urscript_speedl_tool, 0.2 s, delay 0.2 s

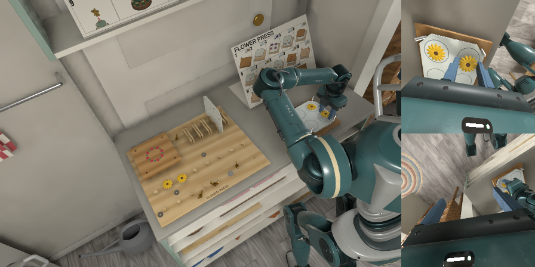R 643 658 696, 0 100 0, -99 0 -16, 110. L 428 915 768, 1 100 0, 50 0 -87, 40. Base. Camera 980, -10 79 61, 99 12 0

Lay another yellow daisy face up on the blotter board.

speedl(in_tool([0.000, 0.000, 0.000, 0.00, 0.00, 0.00]), a=5) # right
rq_move(0) # right
speedl(in_tool([0.000, 0.000, 0.021, 0.00, 0.00, 0.00]), a=5) # left
rq_move(127) # left
set_base([0.000, 0.000, 0.00])
